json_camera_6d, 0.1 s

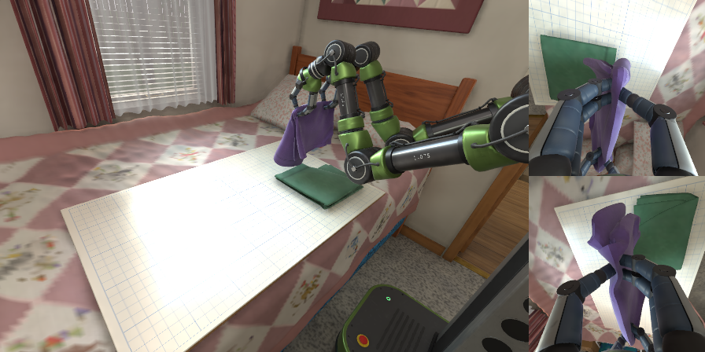R 254 -291 1046, -22 75 62, 61 60 -52, 0, tips 0 -7 141, 12 9 144, -12 9 145. L 128 -237 936, -22 75 62, -73 -55 40, 0, tips 0 6 141, 12 -9 145, -12 -9 144. Base. Camera 614, 9 -84 -53
{"right": {"position": [0.254, -0.291, 1.046], "rotation": [0.763, -0.258, 0.593, 0.606, 0.603, -0.518], "gripper": 0.000, "thumb": [0.000, -0.007, 0.141], "index": [0.012, 0.009, 0.144], "middle": [-0.012, 0.009, 0.145]}, "left": {"position": [0.128, -0.237, 0.936], "rotation": [-0.643, 0.367, -0.672, -0.734, -0.547, 0.403], "gripper": 0.000, "thumb": [0.000, 0.006, 0.141], "index": [0.012, -0.009, 0.145], "middle": [-0.012, -0.009, 0.144]}, "base": [0.000, 0.000, 0.000]}

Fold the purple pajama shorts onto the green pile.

{"right": {"position": [0.253, -0.291, 1.046], "rotation": [0.764, -0.260, 0.591, 0.606, 0.603, -0.518], "gripper": 0.000, "thumb": [0.000, 0.015, 0.127], "index": [0.012, -0.011, 0.134], "middle": [-0.012, -0.011, 0.134]}, "left": {"position": [0.126, -0.237, 0.936], "rotation": [-0.643, 0.368, -0.672, -0.734, -0.547, 0.403], "gripper": 0.000, "thumb": [0.000, -0.015, 0.127], "index": [0.012, 0.011, 0.134], "middle": [-0.012, 0.010, 0.134]}, "base": [0.000, 0.000, -0.001]}
